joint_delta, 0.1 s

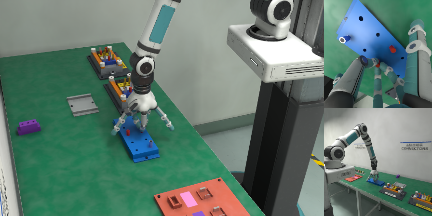R joints -7 47 111 1 22 101, 532 63 49, 0 0 -100, -8 -100 0, 5, tips 0 -11 146, 103 -33 138, 6 8 146, -6 8 146, -102 -33 138. Torso joints 783. Base. Camera 797 1233 884, -23 -81 -53, -97 26 3

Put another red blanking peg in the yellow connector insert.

R501474511500515499498t500521485i496501502m488484486r512485487l506502504 B500500500
